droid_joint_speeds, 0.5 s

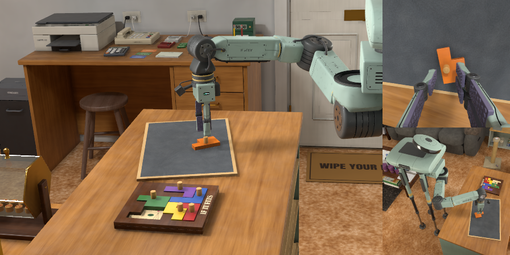R joints 75 101 -78 106 -76 98 11, 666 -161 72, 0 0 -100, 39 -92 0, 34. Torso joints 618. Base. Camera 290 1565 757, 22 -91 -36, -97 -21 -6

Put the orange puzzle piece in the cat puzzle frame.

[0.00, -0.06, -0.09, 0.04, -0.08, -0.07, 0.01, 1.00, 0.000, 0.000, 0.000, 0.000]
